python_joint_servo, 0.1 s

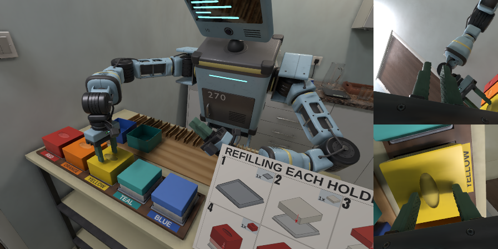R joints 115 41 -97 76 -89 82 -55, 600 -296 898, 1 1 -100, 100 1 1, 52. L joints 81 37 -82 103 36 44 -42, 461 -11 1056, 7 -84 54, -28 -54 -80, 16. Torso joints 417. Base. Camera 941 194 1339, -78 -38 -49, -46 88 5
right.servo_j([2.004, 0.714, -1.686, 1.324, -1.546, 1.439, -0.968])
right.gripper.move(0.052)
left.servo_j([1.420, 0.646, -1.433, 1.791, 0.634, 0.767, -0.734])
left.gripper.move(0.016)
torso.move(0.417)
base.move(0.000, 0.000, 0.000)

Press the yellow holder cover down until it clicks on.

right.servo_j([1.993, 0.734, -1.690, 1.362, -1.555, 1.427, -0.948])
left.servo_j([1.421, 0.647, -1.433, 1.790, 0.634, 0.768, -0.733])
